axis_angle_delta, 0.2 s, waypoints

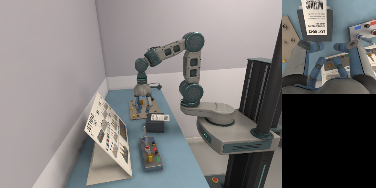R 488 -71 158, 0 1 -100, 83 55 0, 42, tips 0 -31 157, 31 0 157, 0 30 157, -30 0 157. Base. Camera 521 764 568, -2 -94 -35, -100 5 -6

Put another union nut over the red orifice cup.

position: 0.0 -5.7 0.0; rotation: -0.07 0.02 -1.00 2.9; gripper: 4.2; index: 0.1 0.0 0.0; middle: 0.0 0.0 0.0; ring: -0.1 0.0 0.0
base: 0.0 0.0 0.0
